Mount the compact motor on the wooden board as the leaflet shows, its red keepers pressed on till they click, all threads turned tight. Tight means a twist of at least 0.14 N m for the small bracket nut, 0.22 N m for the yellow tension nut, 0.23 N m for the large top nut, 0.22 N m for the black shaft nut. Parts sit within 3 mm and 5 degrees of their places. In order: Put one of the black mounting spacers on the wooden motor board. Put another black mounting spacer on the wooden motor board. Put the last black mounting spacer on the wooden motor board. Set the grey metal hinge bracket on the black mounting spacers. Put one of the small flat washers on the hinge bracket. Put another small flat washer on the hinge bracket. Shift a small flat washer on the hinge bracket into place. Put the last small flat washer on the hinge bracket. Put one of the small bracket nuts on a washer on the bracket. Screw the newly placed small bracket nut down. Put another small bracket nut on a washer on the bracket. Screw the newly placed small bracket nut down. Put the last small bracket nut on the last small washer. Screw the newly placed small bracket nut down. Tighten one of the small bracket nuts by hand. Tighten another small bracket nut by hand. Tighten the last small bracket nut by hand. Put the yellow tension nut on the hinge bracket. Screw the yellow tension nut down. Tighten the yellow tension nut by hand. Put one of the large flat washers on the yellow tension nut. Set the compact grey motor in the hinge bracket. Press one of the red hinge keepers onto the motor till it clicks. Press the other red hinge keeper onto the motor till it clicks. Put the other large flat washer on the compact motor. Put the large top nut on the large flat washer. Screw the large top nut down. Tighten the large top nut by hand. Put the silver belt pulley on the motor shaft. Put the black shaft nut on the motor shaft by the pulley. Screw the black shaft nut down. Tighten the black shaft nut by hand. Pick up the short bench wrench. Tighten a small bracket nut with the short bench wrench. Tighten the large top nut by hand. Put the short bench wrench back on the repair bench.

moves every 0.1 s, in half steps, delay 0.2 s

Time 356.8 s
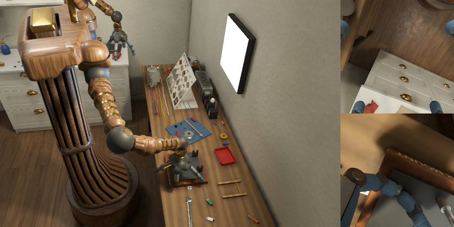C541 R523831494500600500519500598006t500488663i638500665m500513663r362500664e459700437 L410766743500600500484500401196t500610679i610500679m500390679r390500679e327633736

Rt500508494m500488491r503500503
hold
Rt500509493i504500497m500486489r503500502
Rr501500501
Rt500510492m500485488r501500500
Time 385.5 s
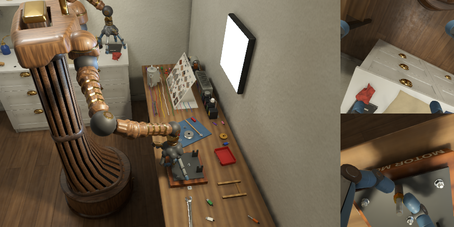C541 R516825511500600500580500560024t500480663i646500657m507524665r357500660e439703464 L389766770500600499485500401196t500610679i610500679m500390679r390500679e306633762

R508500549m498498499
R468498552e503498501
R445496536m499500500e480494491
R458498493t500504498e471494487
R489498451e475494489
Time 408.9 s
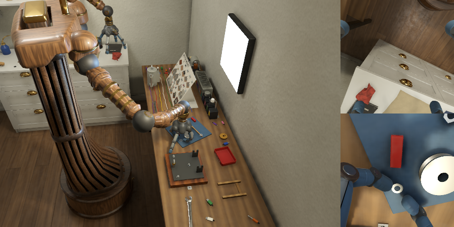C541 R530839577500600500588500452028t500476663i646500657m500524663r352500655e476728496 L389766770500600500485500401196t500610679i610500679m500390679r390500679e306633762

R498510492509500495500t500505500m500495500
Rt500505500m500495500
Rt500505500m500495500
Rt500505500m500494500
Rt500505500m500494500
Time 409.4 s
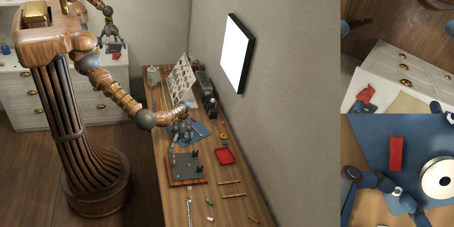C541 R530841577499600498588500452015t500483663i646500657m500518663r350500654e478728498 L389767770500600499485499401196t500610679i610500679m500390679r390500679e306633762

Rt500502498i498500501m500496497r505500504
Rt500504496i495500505m500494495r507500507
Ri492500506
Ri492500506
Ri492500506r510501509
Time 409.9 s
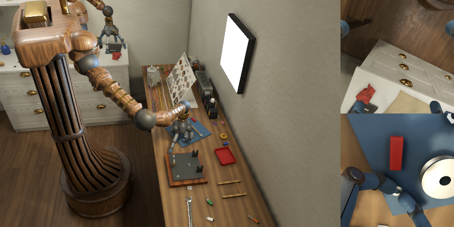C541 R530841577499600498588500452011t500485664i644500660m500516664r351500655e478728498 L390767770500600499485499401196t500610679i610500679m500390679r390500679e306633762

Ri492500506r511501510
hold
Ri492500506r511500510
R497510495
R497502495i492500505
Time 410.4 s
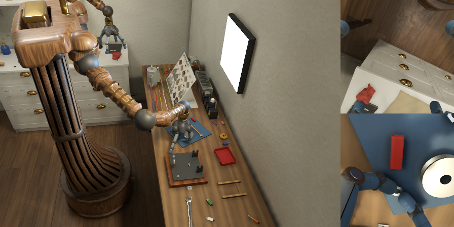C541 R530840577499600498588500452011t500485664i637500665m500516664r353500656e478728498 L389767770500600499484499401196t500610679i610500679m500390679r390500679e306633762

R498496497i492500505r512500510
R499490498i492500505r512500510
R499482498i492500505r512501510
R500472500i492500504
R497458499e495476484
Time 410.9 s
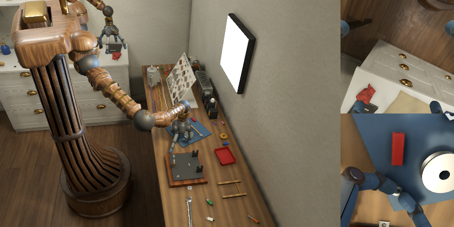C541 R529838576500600499588500452011t500485664i628500671m500516664r360499663e477728496 L390766769500600500484500401196t500610679i610500679m500390679r390500679e307633762

R496442498t500503497i499500501m500495496
R498432492t500503498i505500498m500496497r498500498
R493438465i507500497r497500497
R485450432498500501500i505500497r496500497e466462455
R480466409m500495496e453460446
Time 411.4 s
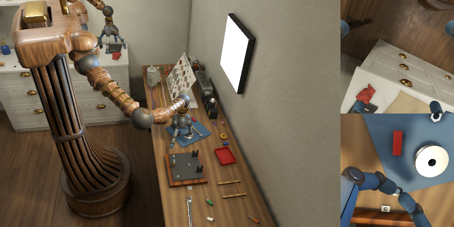C541 R529824575501600502588500452011t500485663i625500673m500516664r368500669e475721492 L390766769500600500485500401196t500610679i610500679m500390679r390500679e306633762

R478480401t500503497i499500500m500494496r495500496e443468445
R478484399t500504497i497500501r498500498e441472449
R479484400499500503500i496500502r500500499
R478482401i496500502r499500499
R478482401498500501500i496500502
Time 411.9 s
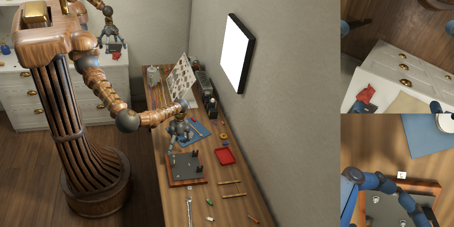C541 R524816547501600501588500452011t500485663i626500672m500516664r370500670e457709474 L390766769500600500485500401196t500610679i610500679m500390679r390500679e306633762

R479482400i497500502r496500497e442470465
R479484403498500501500e444468469
R480486409e449472475
R481488423498500501500e455484480
R486488443e466488486
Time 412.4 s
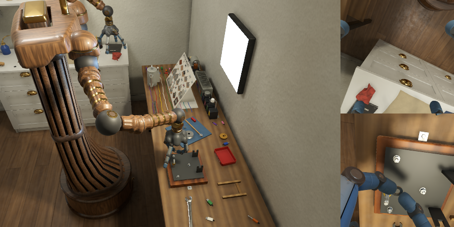C541 R518812520500600501588500452011t500485663i622500674m500516664r372500672e440702464 L390766769500600500485500401196t500610679i610500679m500390679r390500679e306633762

R492492463e481492493
R496496481e493494497
Rt500503498i503500498m499496497r494500496
Ri506500497r492500494
Ri507500496r492500494
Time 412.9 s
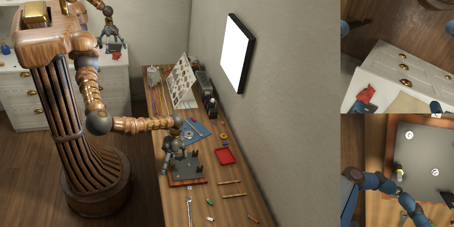C541 R516810511500600500588500452011t500485663i622500674m500516664r372500672e434700462 L390766769500600500485500401196t500610679i610500679m500390679r390500679e307633762

Ri506500497m500496497r494500495
hold
R497498502
hold
Ri501500499r493500495
hold
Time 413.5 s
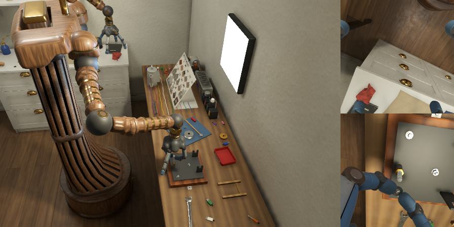C541 R516810511500600500588500452011t500485663i631500670m500516664r369500670e434700462 L390766769500600500485500401196t500610679i610500679m500390679r390500679e307633762

hold
R500510507
R502518511
R502520511
R501514506
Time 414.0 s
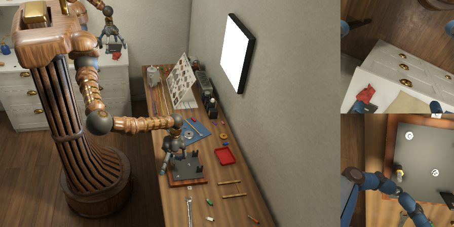C541 R516812513500600500588500452011t500485663i631500669m500516664r362500665e435702462 L390766769500600500485500401196t500610679i610500679m500390679r390500679e307633762

R499510503
R498510501
R497512499
R497516499
R497520499
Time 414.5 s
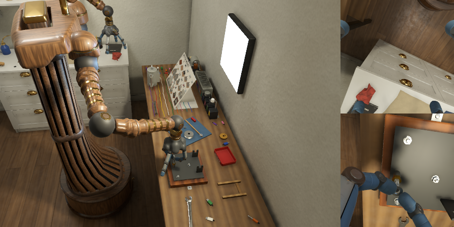C541 R517816514500600500588500452011t500485663i631500669m500516664r362500665e436704463 L390766769500600500485500401196t500610679i610500679m500390679r390500679e307633762

R498524501
R498524501e508510505
R498520501t500502499m500497498
R498510501t500501499m500499499
Rt500499500m500501500
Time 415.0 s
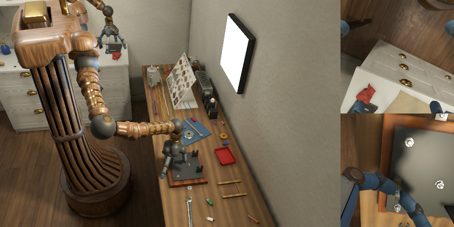C541 R517822514500600500588500452011t500485663i631500669m500516664r362500665e437708464 L390766769500600500485500401196t500610679i610500679m500390679r390500679e307633762

Rt500498500m500502500
Rt500497500m500502500
Rt500493500i506500496m500506500r496500497
Rt500493500i510500492m500506500r494500495
Ri511500492m500505500
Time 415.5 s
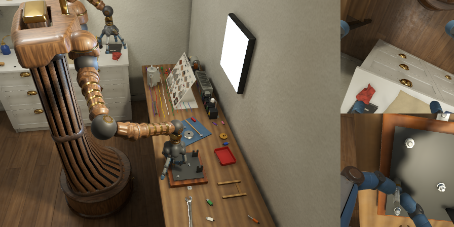C541 R517823514500600500588500452016t500483663i632500669m500518664r362500665e437708464 L390766769500600500485500401196t500610679i610500679m500390679r390500679e307633762

Ri508500493r495500495
Ri505500496m500501499
Rr497500497
Ri505500496r497500497
Ri504500496r497500497
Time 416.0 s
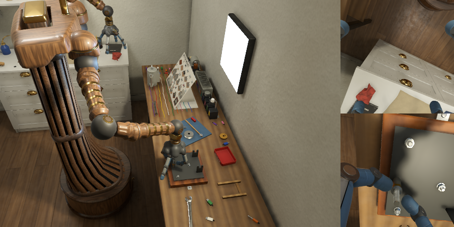C541 R517823514500600500588500452027t500477663i642500661m500524663r359500662e437708464 L390766769500600500485500401196t500610679i610500679m500390679r390500679e307633762

Ri502500498r497500497
Rr497500497
R497496499t500497499m500503500r493500494
R497482499500494500500t500492499m500508500r493500494
R498464501500486500500t500488503m500513505r493500493
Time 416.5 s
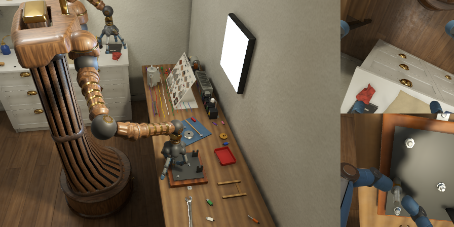C541 R517823514500600500588500452029t500476663i646500658m500524663r360500663e437708464 L390766769500600500485500401196t500610679i610500679m500390679r390500679e307633762

R498442501500478500500t500485512m500516513r497500497
R498422501500472500500t500485515m500518515e499444494
R497406499500468500500t500484510m500518510e493432492
R497398499500464500500t500484504m500517504e493430497
R497398499501462502500t500483501m500517501e488432496
